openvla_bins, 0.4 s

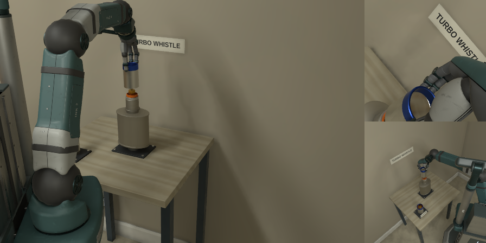R -198 -212 1336, -2 91 40, 20 -39 90, 53, tips 15 8 125, 21 75 126, 4 76 125. Base. Camera 1458, 2 -92 -40

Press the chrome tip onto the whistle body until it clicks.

128 148 137 128 128 128 102 128 128 128 128 128 128 128 128 128 128 128 128
